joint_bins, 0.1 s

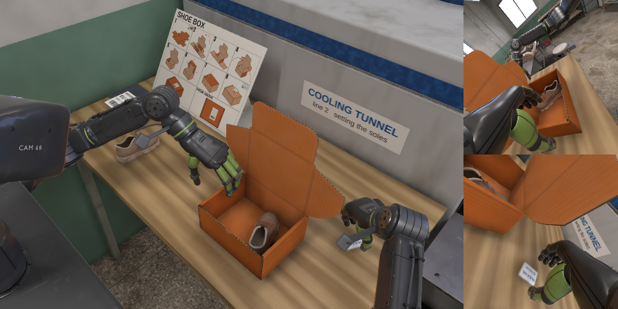R joints 58 33 -48 73 74 -63 -40, 625 -180 44, 19 -3 -98, 50 87 7, 54, tips 15 12 125, 21 81 125, 4 81 125, -12 81 121, -28 84 109. L joints 51 43 -39 111 87 -76 -22, 443 109 129, 4 -14 -99, -27 95 -14, 76, tips 15 -1 125, 21 -92 126, 4 -92 125, -12 -93 122, -28 -95 107. Torso joints 374. Base. Camera 49 -343 770, 53 52 -67, 70 -71 0

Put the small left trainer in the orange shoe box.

128 128 128 128 128 128 128 141 128 128 128 128 128 128 128 128 128 128 128 128 128 128 128 125 136 133 122 138 123 111 202 128 128 128 128 128 128 128 128 128 128 128 128 128 128 128 128 128 128 128
